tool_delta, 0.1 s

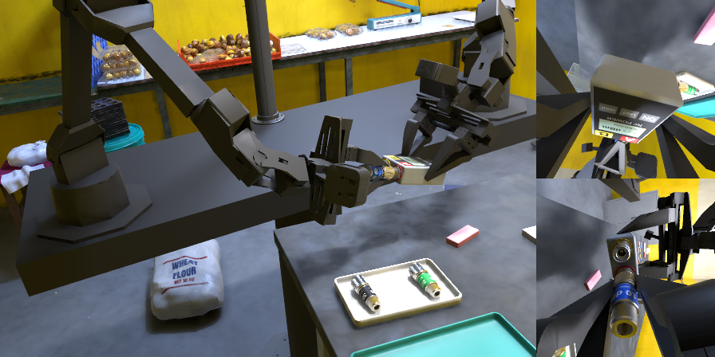R 137 314 614, 88 31 36, 23 -94 26, 20. L 203 333 661, -67 67 -30, 41 0 -91, 54. Camera 1245, -5 45 89, 99 10 0

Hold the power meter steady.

R500500500500500547495 L500500500500500500490
